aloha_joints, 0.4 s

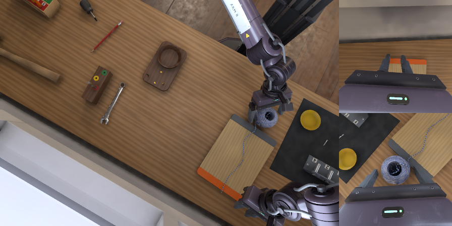R joints 13 16 -71 94 -8 -51 32, 336 132 40, 33 43 -84, 78 -62 -1, 102. L joints 71 35 -95 70 -48 -22 118, 648 211 126, 42 0 -91, 0 -100 0, 30. Torso joints 929. Base. Camera 624 -96 838, -11 -6 -99, -60 80 1
[1.241, 0.610, -1.651, 1.221, -0.833, -0.392, 2.055, 0.27, 0.222, 0.282, -1.245, 1.635, -0.133, -0.893, 0.559, 0.93, 0.929, 0.000, 0.000, 0.000]

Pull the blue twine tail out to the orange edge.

[1.241, 0.610, -1.651, 1.220, -0.833, -0.392, 2.055, 0.27, 0.172, 0.385, -1.198, 1.859, -0.185, -1.003, 0.583, 0.93, 0.929, 0.000, 0.000, 0.000]
